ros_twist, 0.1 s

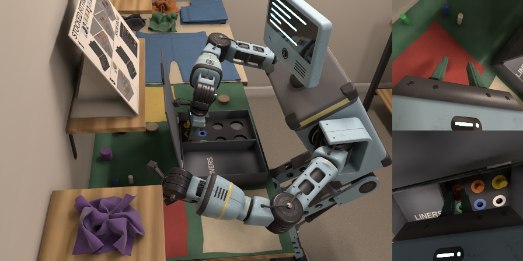R 544 1 62, 21 0 -98, -1 -100 0, 15. L 682 307 88, 29 -49 -82, -87 -49 -1, 45. Base. Camera 678 1140 1126, -10 -73 -67, -99 10 3

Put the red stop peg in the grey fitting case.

right_twist: {linear: {x: 0.000, y: 0.000, z: 0.000}, angular: {x: 0.00, y: 0.00, z: 0.00}}
right_gripper: {position: 0.010}
left_twist: {linear: {x: 0.000, y: 0.000, z: 0.000}, angular: {x: 0.00, y: 0.00, z: 0.00}}
left_gripper: {position: 0.045}
cmd_vel: {linear: {x: 0.000, y: 0.000}, angular: {z: 0.00}}
